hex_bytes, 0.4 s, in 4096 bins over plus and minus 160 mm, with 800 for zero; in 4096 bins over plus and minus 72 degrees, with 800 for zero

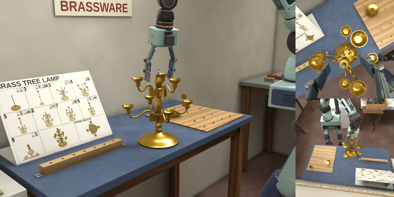R 42 199 1213, -10 99 14, 85 1 52, 93. Base. Camera 460, 0 23 97, 100 1 0

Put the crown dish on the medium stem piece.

85682B6AA800800800533800800800
